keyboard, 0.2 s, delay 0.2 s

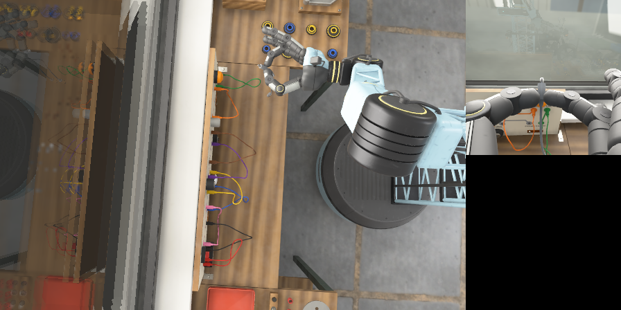R 100 1088 349, -98 15 12, 12 1 99, 4, tips 0 -17 158, 30 96 176, 0 10 161, -30 94 177. Base. Camera 1467, 1 100 9, 100 -1 0

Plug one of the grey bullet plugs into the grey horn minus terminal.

> x4
